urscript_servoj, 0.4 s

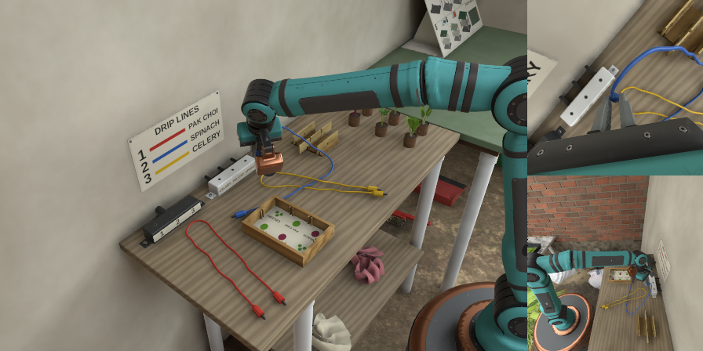R joints -32 11 95 -21 62 -117, 733 329 100, 36 -16 -92, -40 -92 0, 14. Camera -143 924 863, 64 -45 -63, -60 -80 -4
servoj([-0.5503, 0.1836, 1.6650, -0.3700, 1.0818, -2.0348])
rq_move(222)

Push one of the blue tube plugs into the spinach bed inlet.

servoj([-0.5516, 0.1960, 1.7191, -0.5624, 0.8459, -2.0700])
rq_move(254)
